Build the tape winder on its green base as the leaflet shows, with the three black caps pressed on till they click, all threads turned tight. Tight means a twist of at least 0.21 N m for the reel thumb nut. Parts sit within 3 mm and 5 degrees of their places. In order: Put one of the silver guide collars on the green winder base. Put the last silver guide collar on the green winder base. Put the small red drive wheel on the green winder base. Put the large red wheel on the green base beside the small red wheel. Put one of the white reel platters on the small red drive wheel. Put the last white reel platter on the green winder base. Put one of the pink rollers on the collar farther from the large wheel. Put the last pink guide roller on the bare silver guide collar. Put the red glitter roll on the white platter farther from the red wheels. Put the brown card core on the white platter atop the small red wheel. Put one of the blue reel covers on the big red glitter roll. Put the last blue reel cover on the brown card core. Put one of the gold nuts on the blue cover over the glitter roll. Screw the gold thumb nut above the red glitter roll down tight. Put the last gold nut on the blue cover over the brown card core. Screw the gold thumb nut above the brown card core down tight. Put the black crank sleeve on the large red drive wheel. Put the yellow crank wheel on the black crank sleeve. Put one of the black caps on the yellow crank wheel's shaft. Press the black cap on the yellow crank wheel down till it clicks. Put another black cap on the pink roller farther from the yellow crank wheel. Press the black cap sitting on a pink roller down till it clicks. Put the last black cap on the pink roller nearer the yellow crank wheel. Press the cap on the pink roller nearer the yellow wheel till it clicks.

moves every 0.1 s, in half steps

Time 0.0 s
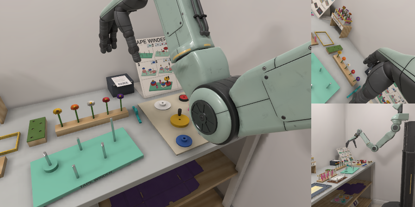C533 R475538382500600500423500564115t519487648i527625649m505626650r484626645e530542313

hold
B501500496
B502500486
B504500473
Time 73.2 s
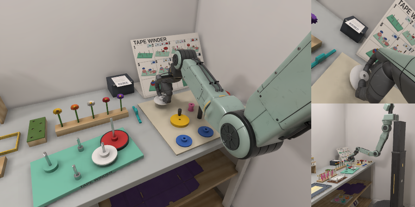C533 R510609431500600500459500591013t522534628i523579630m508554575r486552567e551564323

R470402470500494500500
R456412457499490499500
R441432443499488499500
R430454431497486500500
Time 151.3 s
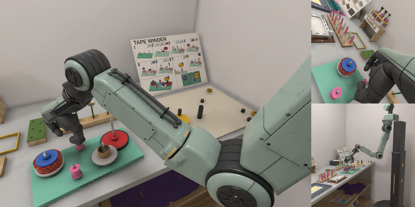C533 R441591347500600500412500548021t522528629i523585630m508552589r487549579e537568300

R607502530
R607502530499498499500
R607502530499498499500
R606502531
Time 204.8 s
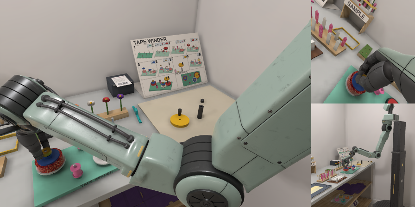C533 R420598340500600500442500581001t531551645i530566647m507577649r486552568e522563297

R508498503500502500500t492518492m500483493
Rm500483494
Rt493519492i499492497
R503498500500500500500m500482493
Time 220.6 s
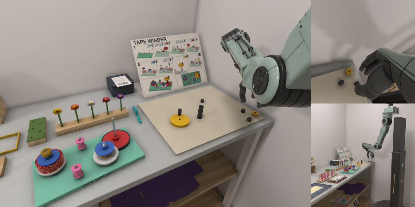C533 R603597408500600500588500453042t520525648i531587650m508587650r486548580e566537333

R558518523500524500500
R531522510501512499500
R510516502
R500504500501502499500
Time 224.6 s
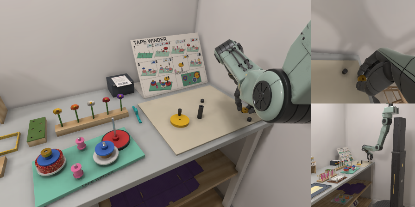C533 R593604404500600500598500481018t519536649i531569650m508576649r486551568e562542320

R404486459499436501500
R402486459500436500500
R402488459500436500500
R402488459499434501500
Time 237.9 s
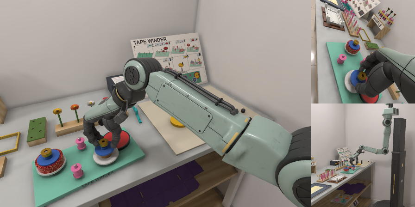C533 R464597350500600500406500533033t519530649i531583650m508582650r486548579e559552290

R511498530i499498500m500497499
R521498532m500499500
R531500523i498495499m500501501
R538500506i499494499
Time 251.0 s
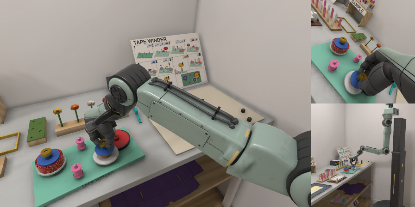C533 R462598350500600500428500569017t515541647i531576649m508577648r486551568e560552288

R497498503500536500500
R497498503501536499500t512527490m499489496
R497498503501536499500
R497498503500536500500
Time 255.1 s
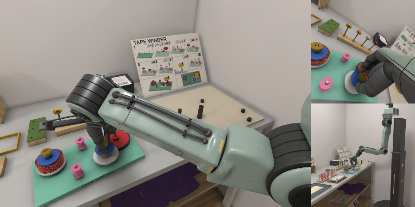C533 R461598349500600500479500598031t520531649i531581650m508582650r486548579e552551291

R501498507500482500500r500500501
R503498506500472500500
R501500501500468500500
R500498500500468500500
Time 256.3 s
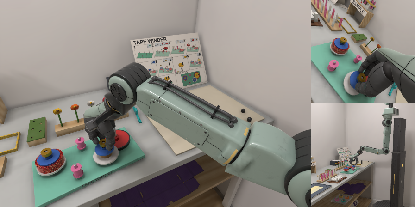C533 R462598350500600500424500566031t520531648i531581650m508582650r486548580e560552288

hold
hold
Rt500501500i500498500m500499500
Rt500504500i500494500m500495500
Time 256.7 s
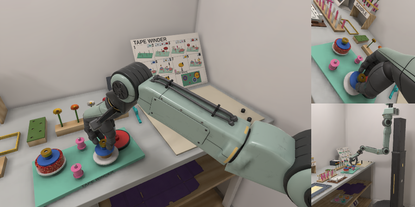C533 R462598350500600500421500561030t520531648i531580650m508581650r486548580e560552288

hold
Rt500504500i500494500m500495500
Rt500504500m500495500
Rt500499500i500499499m500495500
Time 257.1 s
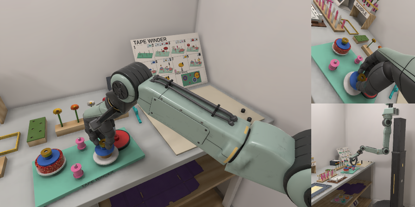C533 R461598351500600500421500562021t520535649i531575651m508575650r486548580e560552289

Rm500498500
Rt501510497i499492498m500496498r500500499
Rt502522494i498487497m499491496r500500496
Rt502522493i498487496m499490495
R501498499500502500500r500500496
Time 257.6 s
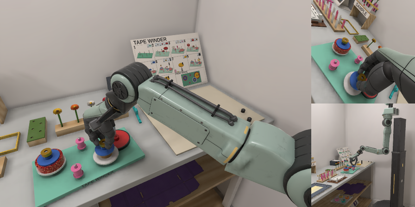C533 R461598350500600500421500562017t519537648i532573650m507573650r486548576e560552288

R500498500500512500500t502522494i497487496m500490496r500500497
R500498500500524500500t503524492i497486495m500488495r500500497
R500498500500530500500t504526491i497485495r500501497
R500500500500532500500t506529489i497483494m499486493r500501497
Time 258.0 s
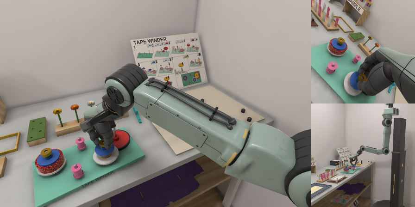C533 R461598350500600500431500573017t516537648i532573650m508574650r486549572e559552288

R501500501500532500500t507530489m499485493r500501497
R503500500500532500500t509530489r500501497
R503500500499534499500t511530489i496485495
R503500500499534499500
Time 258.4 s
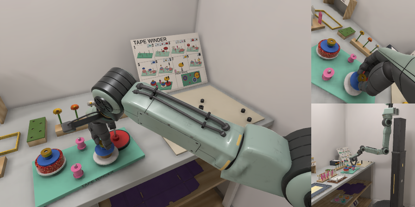C533 R461598350499600500451500587016t513538648i532571650m508575650r486550569e558552289

R503500500501532499500t513530489r500502499
R501500499501532499500
R500500500499532499500t514529489i496484493r500501499
R500498500499532499500
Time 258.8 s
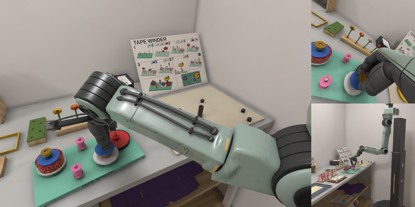C533 R461598350500600500472499596015t513538647i532571650m507573650r486552568e554551290

R500498500500520500500t516529489
R501498501500508500500
R503498500
hold
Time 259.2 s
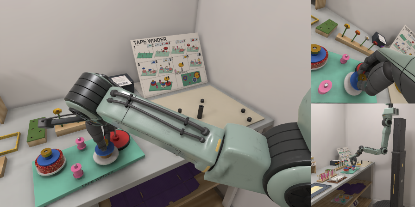C533 R461598350499600500481500598015t518538648i532571649m507574650r486552567e552551291

R500500500500500500500
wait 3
Rt510526491i496486495m500486494
Rt504512497i498494498m500493498
Rt500500499i501500500m500499500
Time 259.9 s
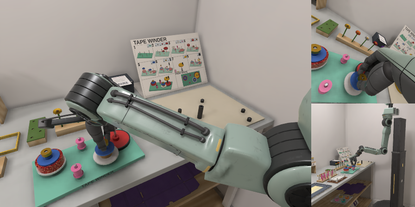C533 R461598350499600500481499598016t518538648i532571650m507574650r486552567e552551291

Rt500499500i500501500m500501500
hold
Rt501500500i499501500m500501500
Rt501499500i500501500m500502500
Rt501495500i500507500m500506500r500499502
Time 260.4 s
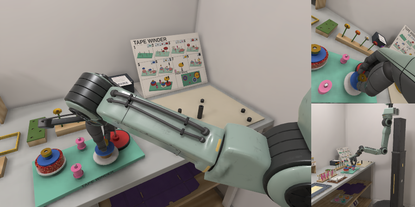C533 R461598350499600500481500598020t518536648i532573650m507576650r486552567e551551291

Rt501494500i500509499m501507499r500498506
Rt501496501i499508500m501504500r500499506
Ri499503500r500499507
Rm500499500r500499506
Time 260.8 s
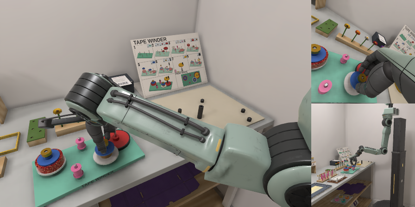C533 R461598350499600500481500598034t519530649i531583650m508583650r486550574e551551291

Rr500498505
Rr500499503
hold
R501498501
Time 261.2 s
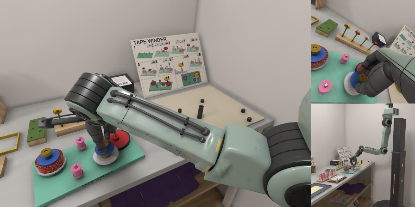C533 R461598350499600500481500598033t519530649i531582650m508582650r486548579e551551291

R501482501
R503458500
R514436506
R530424519499502499500m500501500
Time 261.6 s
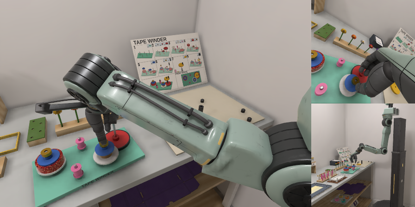C533 R463587351499600500481499598033t519530649i531582650m508582650r486548580e551551291

R555442534
R577470549
R588492556501502499500
R589498557501504499500
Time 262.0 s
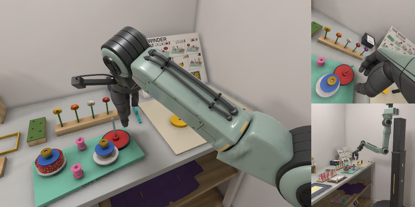C533 R480581362500600500483500599033t519530649i531582650m508583650r486548580e557552290

R590500556
R588500556501504499500
R588502556
R589500557
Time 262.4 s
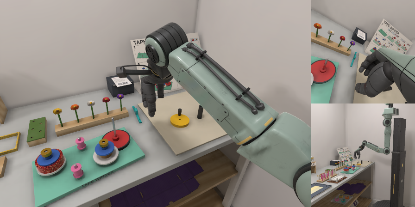C533 R497581373500600500485500599033t519530649i531582650m508583650r486548580e563552286

R589500557501502499500
R590500556501504499500
R589500554
R588500556501504499500
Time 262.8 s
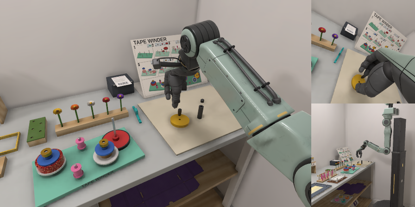C533 R519581387500600500486500599033t519530649i531582650m508583650r486548580e564552284

R588500556
R589500557
R587502559501504499500
R586506557
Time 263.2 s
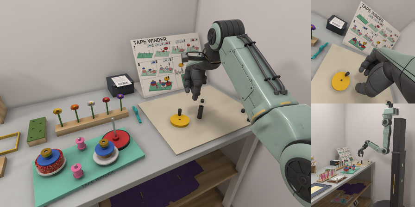C533 R538581399499600500489500599033t519530649i531582650m508583650r486548580e562552289

R574524546
R558548534
R536554522501502499500
R514548509
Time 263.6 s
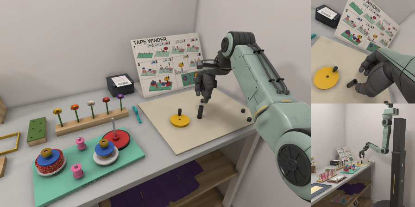C533 R550591406500600500489500599033t519530649i531582650m508583650r486548580e562552293

R501530501
R499512499
hold
hold
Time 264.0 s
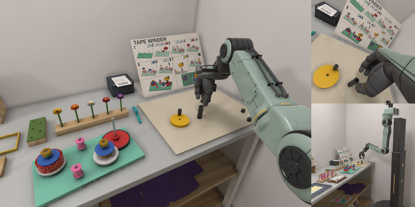C533 R550593406500600500490500599033t519530649i531582650m508583650r486548580e562552292

R497516500t500501499
R497534500i500499500m500499500
R497542500t500501500
R497540500m500499500
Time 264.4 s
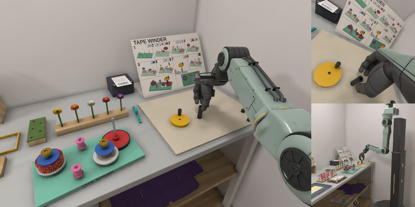C533 R549600406500600500490500599031t519531648i531581650m508582650r486548580e562552291

R500536500500500500500t500504500i500496500m500496500
R501528499m500495500
R500516500t500501500i500499500m500499500
Rt501504500i499499500m500499500r500500499
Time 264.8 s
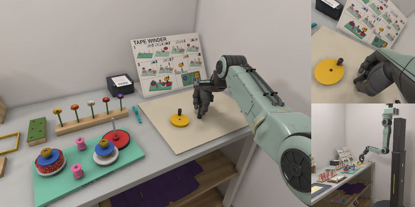C533 R549606406500600500490500599025t519534648i531578650m508579650r486548580e562552291

R500500500t500500501m500499500r500500501
Rt500503500i500496500m500496500
Rt500505500m500495500r500500501
Rt500506500i500496500m500495500
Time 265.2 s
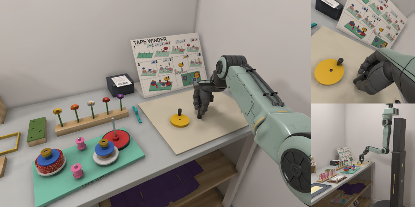C533 R549606406500600500490500599017t520539649i531575650m508574650r486548580e562552291

Rt500505500i500496500m500495500
Rt500505500i500496500m500495500
Rt500500499i500496500m501500500
Ri500498500m500501499
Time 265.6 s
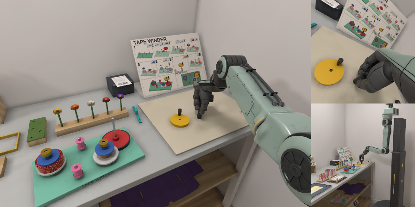C533 R549605406500600500490500599012t520540649i531571650m508572650r486548580e562552291

Rt500507498m500496498r500500499
Rt501513497i499497499m499493498r500500496
hold
Ri499496498r500500496
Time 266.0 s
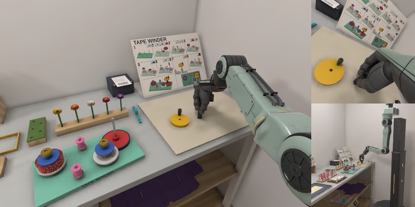C533 R549605406500600500490500599009t520543648i531571650m508571650r486548577e562552291

Rr500500497
Rt501509497r500500497
Rr500501497
Rr500501497
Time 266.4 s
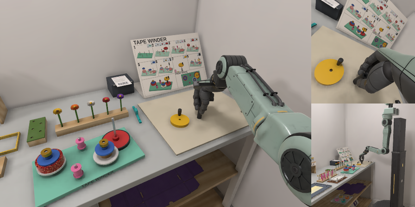C533 R549606406500600500490500599009t520542648i531571649m508571650r486549572e562552291

R500496500
R496478498r500501497
R488460495500498500500
R460456482500492500500
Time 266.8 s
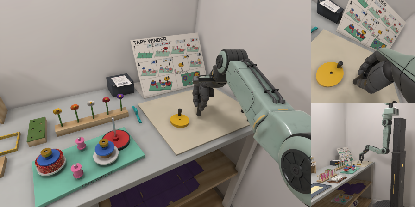C533 R547600405500600500488500599009t520542648i531571649m508571650r486550569e562552291

R428462468499484501500t500510498r500501498
R410466460499480501500
R407468460500480500500t500512496i499495498m500494497r500501499
R406468458500480500500t501513496i499494498m500493497
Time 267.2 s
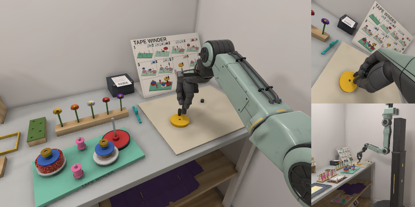C533 R528592397501600501474500597009t520543649i530571649m508571650r486551568e562552287

R406470458499480501500t501514495
R406470458499480501500
R406468458499480501500
R404468459499480501500
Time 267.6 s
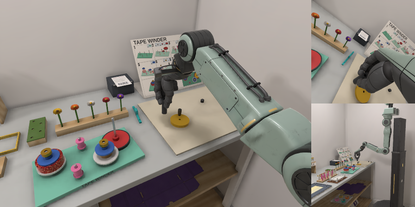C533 R507585387501600500460500592009t520543648i531571649m508571650r486551568e562552288

R404468459499480501500
R404468459499480501500
R404470459499480501500
R406468461499480501500
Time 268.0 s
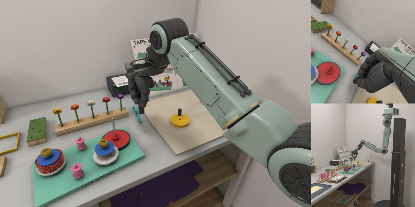C533 R487579379501600501447500585009t520543648i531571649m508571650r486551568e558552292

R407468460499480501500
R410470460500480503500
R420476464499482501500
R443492476499488501500t500513496
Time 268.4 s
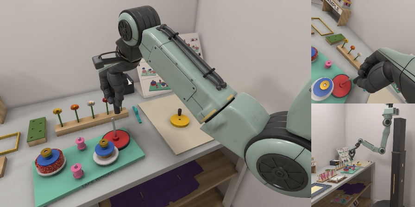C533 R470573371501600501437500578009t520543648i531571649m508571650r486551568e550551297

R467508487499494501500
R488512495
R497504500500498503500t500508498i499496499m500494498
hold
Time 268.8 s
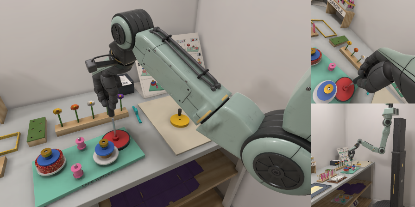C533 R466575369500600500435500576009t520542649i530571649m508571650r486551568e549550298

hold
Rt500510497
R501502499
R503506500
